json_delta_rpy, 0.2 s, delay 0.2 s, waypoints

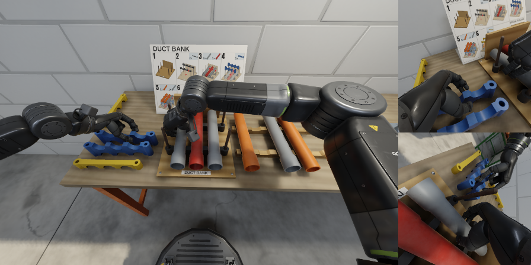R 512 79 51, 34 -19 -92, -1 98 -21, 35, tips 15 22 124, 23 72 126, 6 72 125, -10 43 56, -22 41 51. L 495 268 57, -1 -44 -90, -100 3 0, 29, tips 15 -25 124, 23 -69 126, 6 -69 125, -10 -40 66, -21 -39 60. Base. Head 1 39. Camera 167 4 448, 65 1 -76, 1 -100 0

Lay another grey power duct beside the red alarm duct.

{"right": {"position": {"x": 1.4, "y": -0.7, "z": -0.6}, "rotation": {"roll": 0.4, "pitch": -0.2, "yaw": -0.4}, "grip": 0.22, "thumb": {"thumb_x": 1.2, "thumb_y": 31.1, "thumb_z": -10.1}, "index": {"index_x": -1.8, "index_y": -16.8, "index_z": -4.2}, "middle": {"middle_x": -0.8, "middle_y": -15.4, "middle_z": -5.1}, "ring": {"ring_x": -0.1, "ring_y": 0.3, "ring_z": -0.2}, "little": {"little_x": 0.4, "little_y": 0.0, "little_z": 0.0}}, "left": {"position": {"x": 1.5, "y": -1.3, "z": -1.9}, "rotation": {"roll": 0.1, "pitch": 0.0, "yaw": 0.0}, "grip": 0.31, "thumb": {"thumb_x": 0.1, "thumb_y": 0.8, "thumb_z": 0.3}, "index": {"index_x": -0.2, "index_y": -0.3, "index_z": -0.1}, "middle": {"middle_x": -0.3, "middle_y": -0.6, "middle_z": 0.0}, "ring": {"ring_x": 0.0, "ring_y": -0.1, "ring_z": 0.1}, "little": {"little_x": 0.2, "little_y": 0.0, "little_z": 0.1}}, "base": {"forward": 0.7, "left": -0.7, "turn_left": 0.0}, "head": {"pan": -0.1, "tilt": -0.1}}
